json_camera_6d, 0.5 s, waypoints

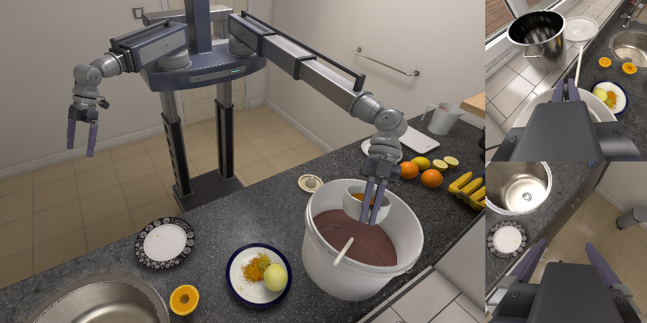R -532 -40 888, -24 95 22, -90 -30 31, 80. L 291 134 631, -30 95 -13, -93 -26 27, 9. Camera 870, 2 -75 -66
{"right": {"position": [-0.532, -0.040, 0.888], "rotation": [-0.364, 0.127, -0.923, -0.901, -0.299, 0.314], "gripper": 0.080}, "left": {"position": [0.291, 0.134, 0.631], "rotation": [-0.221, -0.199, -0.955, -0.929, -0.256, 0.269], "gripper": 0.009}}

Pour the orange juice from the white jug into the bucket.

{"right": {"position": [-0.532, -0.040, 0.888], "rotation": [-0.364, 0.127, -0.923, -0.901, -0.299, 0.315], "gripper": 0.080}, "left": {"position": [0.295, 0.133, 0.625], "rotation": [-0.210, -0.215, -0.954, -0.933, -0.248, 0.262], "gripper": 0.000}}
